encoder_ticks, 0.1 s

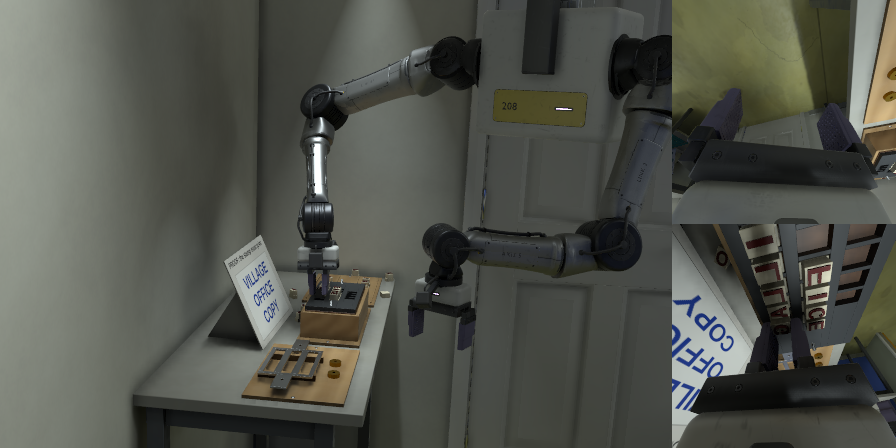R joints 19 74 -76 102 55 -36 -170, 267 -444 100, 6 11 -99, -50 86 6, 19. L joints 21 -1 -42 79 14 -96 41, 449 -1 139, 0 0 -100, 0 -100 0, 94. Torso joints 597. Base. Camera 1644 666 612, -78 -60 -19, -62 79 3
2260,2891,1180,3211,2669,1641,119,19,2292,2040,1572,2952,2204,955,2519,94,597,0,0,2048

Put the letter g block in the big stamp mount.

2268,2873,1181,3209,2637,1581,148,0,2292,2040,1572,2952,2204,955,2520,94,597,0,0,2048
